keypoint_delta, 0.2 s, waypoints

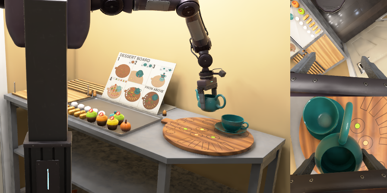R 331 519 1660, 17 98 -13, -62 0 -79, 103. L -610 73 1822, 0 100 0, -99 0 -16, 110. Base. Camera 665, 2 29 96, 100 -5 0

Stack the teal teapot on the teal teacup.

R583488469478501514532501504 L500500500501500499501499499 B500500500
